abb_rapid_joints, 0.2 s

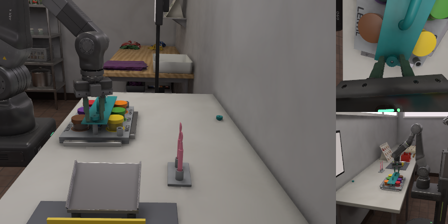R joints 8 20 114 0 46 -120, 374 -109 946, 0 0 -100, 93 38 0, 34. Torso joints 453. Base. Camera 558 -970 1268, 6 94 -33, 100 -5 4
MoveAbsJ [7.8,20.0,113.7,0.0,46.4,-120.1], vmax, fine, tool0;
g_MoveTo 33.7;
Set_torso [452.9];
Set_base [0.0,0.0,0.0];

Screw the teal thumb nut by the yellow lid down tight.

MoveAbsJ [7.8,20.0,113.7,0.0,46.4,-120.0], vmax, fine, tool0;
g_MoveTo 22.7;
Set_base [0.0,0.1,0.0];
